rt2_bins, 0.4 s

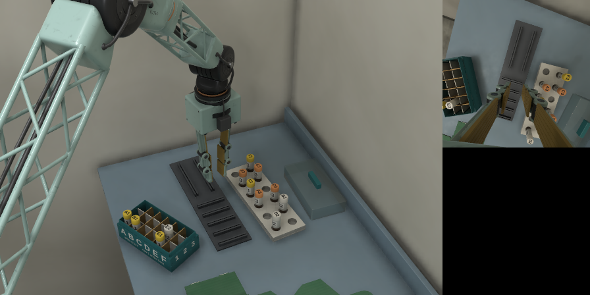R 616 -637 125, -1 2 -100, 21 -98 -2, 32. Base. Camera -511 -269 1165, 73 -25 -63, -35 -94 -3

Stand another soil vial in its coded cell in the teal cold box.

0 143 69 121 129 128 110 208 128 128 128
